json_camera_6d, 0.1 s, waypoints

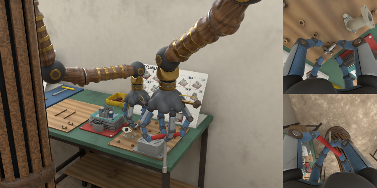R 87 148 1185, 0 93 36, -96 10 -26, 103, tips 0 -61 178, 14 0 178, 0 61 178, -13 0 178. L -20 142 1743, 0 93 36, -48 31 -82, 74, tips 0 47 179, 47 0 179, 0 -46 179, -46 0 179. Base. Camera 807, 0 -93 -36
{"right": {"position": [0.087, 0.148, 1.185], "rotation": [0.278, 0.349, -0.895, -0.961, 0.099, -0.259], "gripper": 0.103, "thumb": [0.000, -0.061, 0.178], "index": [0.014, 0.000, 0.178], "middle": [0.000, 0.061, 0.178], "ring": [-0.013, 0.000, 0.178]}, "left": {"position": [-0.020, 0.142, 1.743], "rotation": [0.877, 0.172, -0.449, -0.481, 0.314, -0.819], "gripper": 0.074, "thumb": [0.000, 0.047, 0.179], "index": [0.047, 0.000, 0.179], "middle": [0.000, -0.046, 0.179], "ring": [-0.046, 0.000, 0.179]}, "base": [0.000, 0.000, 0.000]}

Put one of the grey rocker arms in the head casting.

{"right": {"position": [0.086, 0.147, 1.185], "rotation": [0.278, 0.350, -0.895, -0.961, 0.099, -0.259], "gripper": 0.088, "thumb": [-0.001, -0.031, 0.169], "index": [-0.020, 0.000, 0.152], "middle": [0.001, 0.020, 0.164], "ring": [0.020, 0.000, 0.153]}, "left": {"position": [-0.021, 0.153, 1.748], "rotation": [0.877, 0.174, -0.448, -0.481, 0.322, -0.816], "gripper": 0.073, "thumb": [0.000, 0.046, 0.179], "index": [0.047, 0.000, 0.179], "middle": [0.000, -0.047, 0.179], "ring": [-0.047, 0.000, 0.179]}, "base": [-0.001, 0.000, 0.000]}
